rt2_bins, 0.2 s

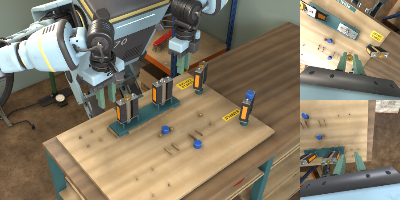R 438 -301 1058, 0 0 -100, 14 -99 0, 28. L 433 -4 1041, 0 0 -100, -27 96 0, 20. Base. Camera 1187 -723 1762, -61 47 -64, 61 79 0

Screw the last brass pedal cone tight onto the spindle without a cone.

0 128 128 128 128 128 128 190 106 113 124 128 129 197 255 128 128 128
